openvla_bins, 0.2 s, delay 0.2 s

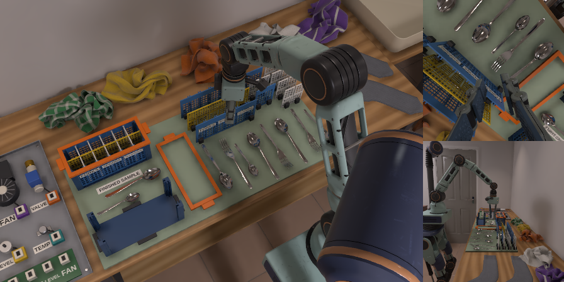R 54 -84 1339, -3 52 85, -2 85 -52, 28. Base. Camera 2134, 2 -51 -86

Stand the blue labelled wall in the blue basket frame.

131 120 145 129 111 101 52 128 128 128
